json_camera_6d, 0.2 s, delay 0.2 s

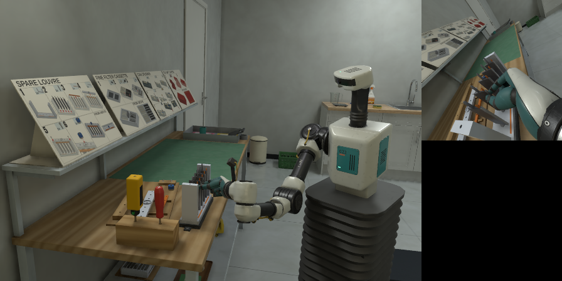R -38 172 1218, -92 19 34, 31 -17 94, 0, tips 16 39 124, 17 52 125, 6 45 63, -10 43 56, -22 42 51. Base. Camera 580, 2 -97 -23
{"arm": {"position": [-0.038, 0.172, 1.218], "rotation": [-0.241, -0.965, -0.100, 0.306, -0.174, 0.936], "gripper": 0.000, "thumb": [0.016, 0.039, 0.124], "index": [0.017, 0.052, 0.125], "middle": [0.006, 0.045, 0.063], "ring": [-0.010, 0.043, 0.056], "little": [-0.022, 0.042, 0.051]}, "base": [0.000, 0.000, 0.000]}

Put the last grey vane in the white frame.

{"arm": {"position": [-0.038, 0.173, 1.217], "rotation": [-0.241, -0.965, -0.100, 0.306, -0.174, 0.936], "gripper": 0.003, "thumb": [0.014, 0.030, 0.123], "index": [0.016, 0.057, 0.126], "middle": [0.006, 0.044, 0.063], "ring": [-0.010, 0.043, 0.056], "little": [-0.021, 0.041, 0.051]}, "base": [0.000, 0.000, 0.000]}
